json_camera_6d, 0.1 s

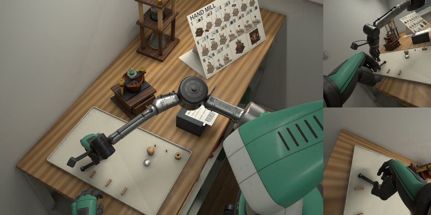R -253 180 1265, -1 63 78, -57 -65 51, 10, tips 17 29 106, 18 65 108, 6 43 74, -10 40 66, -21 39 60. L -194 298 1092, 14 10 99, 21 97 -13, 16, tips 15 -32 124, 21 -62 125, 4 -62 125, -13 -63 122, -28 -65 109. Base. Camera 2004, -1 -63 -78
{"right": {"position": [-0.253, 0.180, 1.265], "rotation": [-0.824, 0.438, -0.359, -0.567, -0.646, 0.512], "gripper": 0.010, "thumb": [0.017, 0.029, 0.106], "index": [0.018, 0.065, 0.108], "middle": [0.006, 0.043, 0.074], "ring": [-0.010, 0.040, 0.066], "little": [-0.021, 0.039, 0.060]}, "left": {"position": [-0.194, 0.298, 1.092], "rotation": [0.969, -0.222, -0.111, 0.207, 0.970, -0.132], "gripper": 0.016, "thumb": [0.015, -0.032, 0.124], "index": [0.021, -0.062, 0.125], "middle": [0.004, -0.062, 0.125], "ring": [-0.013, -0.063, 0.122], "little": [-0.028, -0.065, 0.109]}, "base": [0.000, 0.000, 0.000]}

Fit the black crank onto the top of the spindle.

{"right": {"position": [-0.253, 0.183, 1.268], "rotation": [-0.824, 0.437, -0.361, -0.567, -0.646, 0.511], "gripper": 0.010, "thumb": [0.017, 0.029, 0.106], "index": [0.018, 0.065, 0.108], "middle": [0.006, 0.044, 0.074], "ring": [-0.010, 0.040, 0.066], "little": [-0.022, 0.039, 0.060]}, "left": {"position": [-0.194, 0.298, 1.092], "rotation": [0.969, -0.222, -0.112, 0.207, 0.969, -0.132], "gripper": 0.016, "thumb": [0.015, -0.031, 0.124], "index": [0.021, -0.062, 0.125], "middle": [0.004, -0.063, 0.125], "ring": [-0.013, -0.063, 0.122], "little": [-0.028, -0.064, 0.109]}, "base": [0.000, 0.000, 0.000]}
